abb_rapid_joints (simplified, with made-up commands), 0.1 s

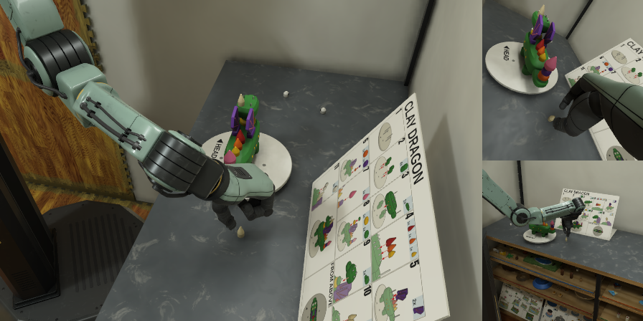R joints 67 32 63 37 -90 -80, 426 -494 62, 0 0 -100, 97 26 0, 12, tips 19 34 149, 21 78 150, 8 53 89, -13 48 79. Torso joints 704. Base. Camera 251 -992 715, 24 68 -69, 94 -34 -1
MoveAbsJ [66.9,32.3,63.4,36.8,-89.9,-80.2], v10, fine, tool0;
g_MoveTo 11.8;
Set_thumb [19.5,34.3,148.9];
Set_index [20.8,77.8,150.0];
Set_middle [8.1,52.6,89.4];
Set_ring [-13.3,48.3,79.2];
Set_torso [703.8];
Set_base [0.0,0.0,0.0];

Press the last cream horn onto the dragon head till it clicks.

MoveAbsJ [66.9,32.1,63.8,36.6,-89.8,-80.1], v20, fine, tool0;
g_MoveTo 11.7;
Set_thumb [19.6,34.4,148.9];
Set_index [20.7,78.0,150.0];
Set_middle [7.5,52.1,88.6];
Set_ring [-13.3,48.9,79.1];
